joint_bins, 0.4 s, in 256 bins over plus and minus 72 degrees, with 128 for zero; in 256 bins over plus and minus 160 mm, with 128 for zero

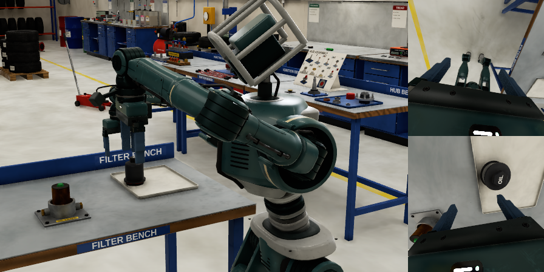R joints 88 104 -84 89 -90 95 -115, 275 -630 149, -1 0 -100, -98 -18 1, 92. L joints 119 25 -87 92 -62 104 -108, 411 72 345, 0 0 -100, 0 -100 0, 110. Torso joints 407. Base. Camera 729 1310 701, -36 -90 -25, -93 37 -1

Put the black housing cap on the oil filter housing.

131 138 125 122 127 127 112 213 128 128 128 128 128 128 128 255 128 128 128 128
